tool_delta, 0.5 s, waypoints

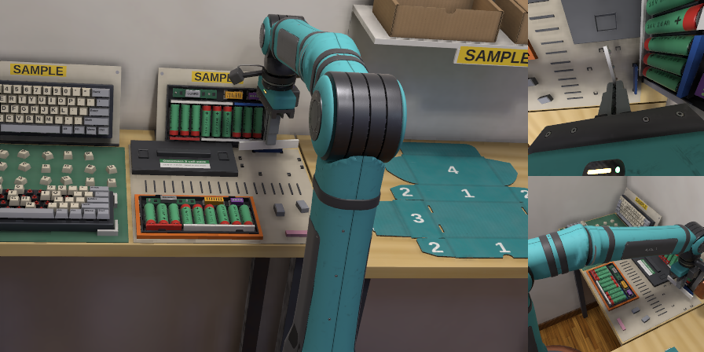R 117 860 1600, 0 100 0, -29 0 96, 4. Camera 917, 6 51 86, 99 -12 0

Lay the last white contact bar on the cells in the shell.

R571448492499500389496
